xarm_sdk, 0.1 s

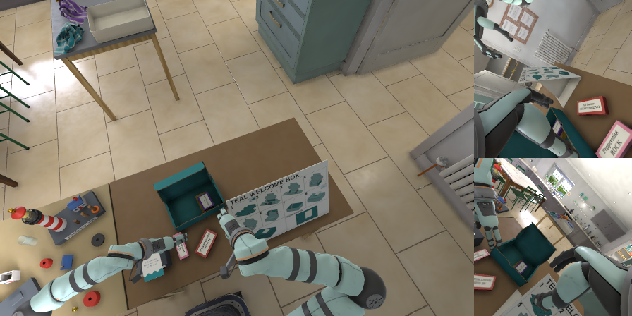R 419 -243 1132, 13 2 -99, 97 20 14, 52, tips 13 7 104, 17 72 105, 3 72 105. L 466 -36 970, 23 -12 -97, 1 99 -12, 81, tips 13 10 103, 18 -88 105, 3 -89 106. Base. Camera 263 -248 1878, 44 -11 -89, -32 -95 -4
right.set_servo_cartesian([418.5, -242.5, 1131.7, 172.1, 0.2, 101.5])
right.set_gripper_position(550)
right.move_thumb(12.7, 7.1, 104.4)
right.move_index(17.3, 71.8, 105.1)
right.move_middle(3.4, 71.8, 105.1)
left.set_servo_cartesian([465.6, -36.3, 969.7, -172.7, 13.3, -179.0])
left.set_gripper_position(850)
left.move_thumb(13.0, 10.0, 103.4)
left.move_index(17.8, -87.7, 104.7)
left.move_middle(3.4, -89.3, 105.6)
base.move(0.0, 0.0, 0.0)

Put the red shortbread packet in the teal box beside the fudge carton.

right.set_servo_cartesian([419.0, -242.4, 1131.5, 172.1, 0.1, 101.5])
right.move_thumb(12.6, 6.7, 104.4)
right.move_index(17.2, 72.0, 105.1)
right.move_middle(3.4, 72.0, 105.1)
left.set_servo_cartesian([467.7, -71.3, 939.2, -174.8, 15.5, -194.0])
left.set_gripper_position(848)
left.move_thumb(13.1, 10.1, 103.7)
left.move_index(17.8, -88.6, 104.7)
left.move_middle(3.5, -89.5, 105.5)
base.move(0.2, 0.1, 0.0)
